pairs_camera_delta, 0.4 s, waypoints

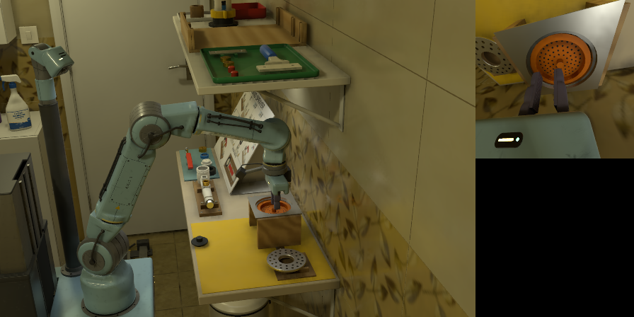R 103 117 1574, 3 92 39, -17 -38 91, 20. Camera 839, -3 -92 -39

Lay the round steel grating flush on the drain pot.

position x=+12 y=+26 z=-81 rotation rx=+0.0 ry=+0.0 rz=+0.1 grip=-14
